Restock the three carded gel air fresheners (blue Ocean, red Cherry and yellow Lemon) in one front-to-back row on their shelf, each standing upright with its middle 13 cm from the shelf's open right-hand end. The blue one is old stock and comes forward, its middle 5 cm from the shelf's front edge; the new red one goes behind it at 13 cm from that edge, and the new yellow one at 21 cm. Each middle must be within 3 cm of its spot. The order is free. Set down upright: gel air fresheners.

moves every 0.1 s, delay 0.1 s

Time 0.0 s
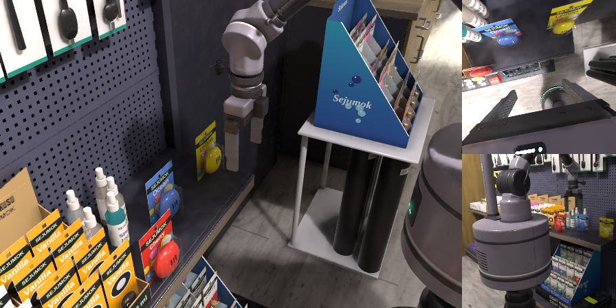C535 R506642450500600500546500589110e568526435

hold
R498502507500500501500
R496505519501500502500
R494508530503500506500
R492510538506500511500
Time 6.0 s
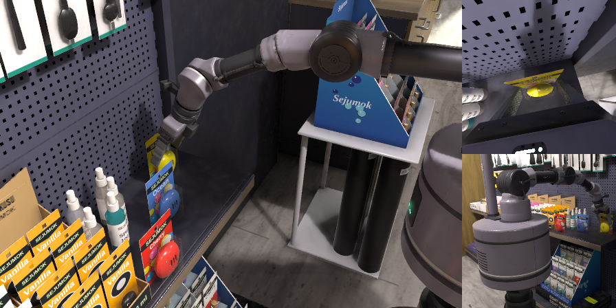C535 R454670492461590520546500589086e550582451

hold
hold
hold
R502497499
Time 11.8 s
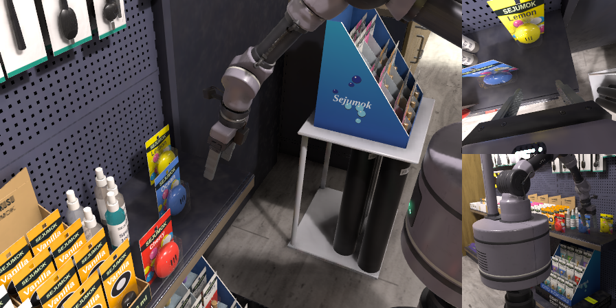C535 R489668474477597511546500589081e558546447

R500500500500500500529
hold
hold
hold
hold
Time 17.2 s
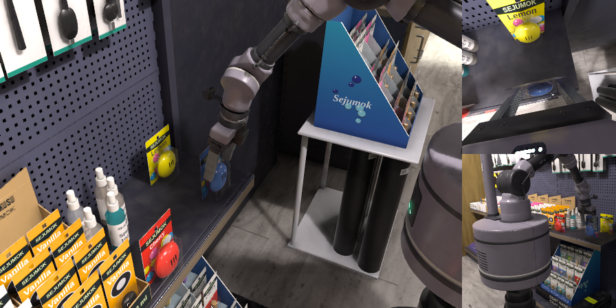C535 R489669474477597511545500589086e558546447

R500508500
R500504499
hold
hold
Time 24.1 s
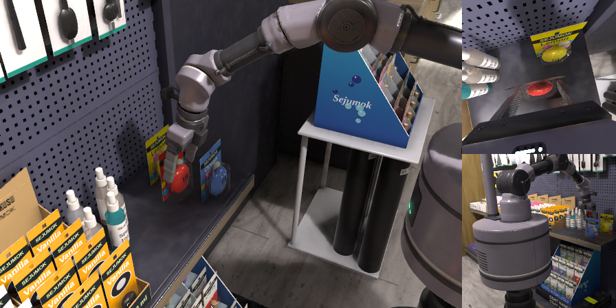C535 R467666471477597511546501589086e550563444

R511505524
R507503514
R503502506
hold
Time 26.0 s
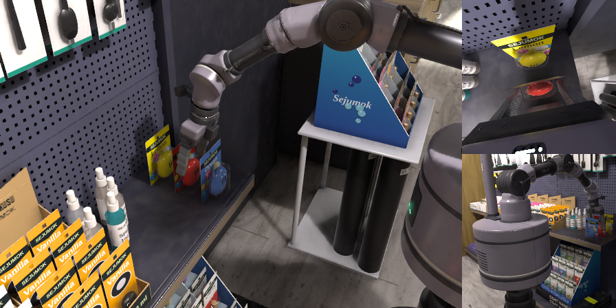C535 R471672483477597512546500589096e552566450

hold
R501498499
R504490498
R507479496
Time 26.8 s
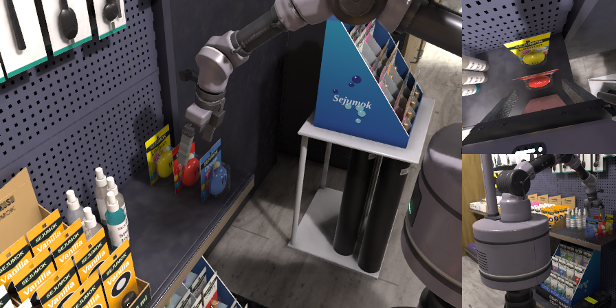C535 R476658481476596512546500589110e556551448

R515471492
R511481494
R506491497
hold
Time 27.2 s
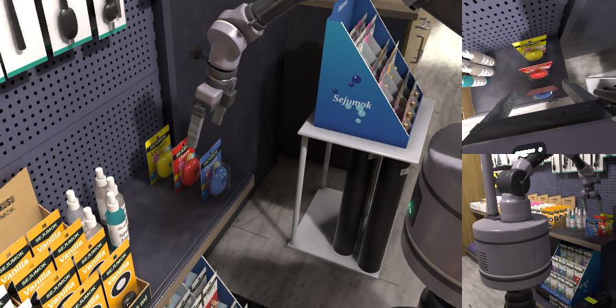C535 R482645477476596512546500589110e562538446

hold
hold
hold
hold
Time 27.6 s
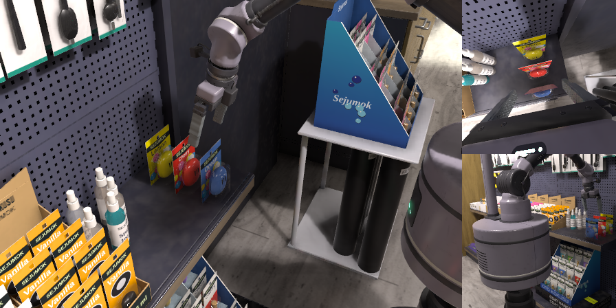C535 R483644477477597512546500589110e563537446

hold
hold
hold
hold
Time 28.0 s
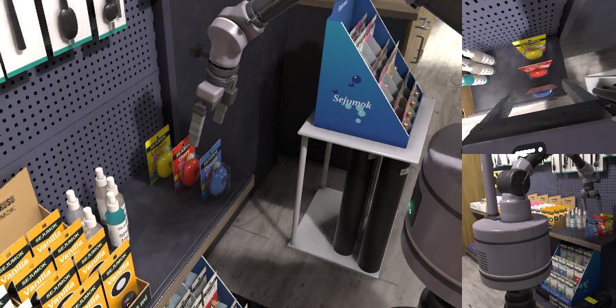C535 R483644477477597512546500589110e563537446

hold
hold
hold
hold
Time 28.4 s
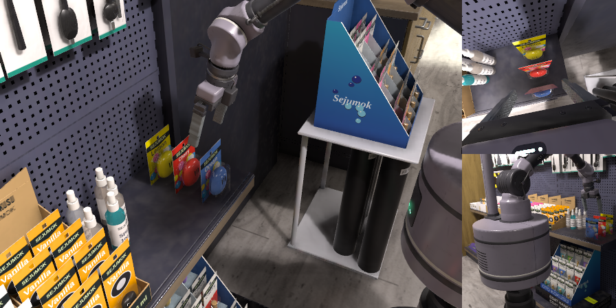C535 R483644477477597512546500589110e563537446

done
